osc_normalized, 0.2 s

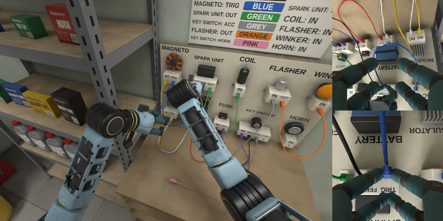R 693 -112 1104, 84 -31 -44, 35 94 0, 5, tips 19 -12 131, 19 10 129, -19 5 130, -19 -5 130. L 534 27 1067, 60 -51 -62, 64 77 0, 23, tips 19 20 131, 19 -20 131, -19 -19 131, -19 19 131. Base. Head 0 41. Camera 139 0 1461, 75 0 -66, 0 -100 0

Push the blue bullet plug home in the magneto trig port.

[0.034, -0.012, -0.003, 0.000, 0.000, 0.000, 1.00, 0.000, -0.012, 0.006, 0.000, 0.012, 0.013, 0.000, 0.012, 0.012, 0.000, -0.012, 0.012, 0.000, 0.000, 0.000, 0.000, 0.000, 0.000, 0.59, 0.000, 0.000, 0.000, 0.000, 0.000, 0.000, 0.000, 0.000, 0.000, 0.000, 0.000, 0.000, 0.000, 0.000, 0.000, 0.000, 0.000]
